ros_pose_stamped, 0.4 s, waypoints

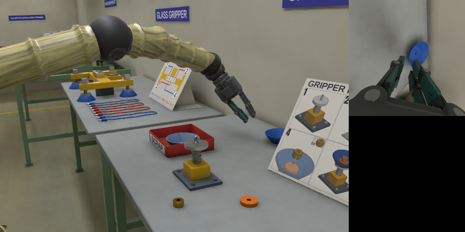R 1032 160 105, 56 -25 -79, 72 -34 61, 21. Camera 585 -1044 458, 14 95 -27, 99 -15 -3
pose: {position: {x: 1.0318, y: 0.1603, z: 0.1046}, orientation: {x: 0.798, y: 0.509, z: 0.176, w: 0.271}}
gripper: {position: 0.0213}

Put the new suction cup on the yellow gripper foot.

pose: {position: {x: 1.0698, y: 0.1495, z: 0.0747}, orientation: {x: 0.771, y: 0.546, z: 0.194, w: 0.264}}
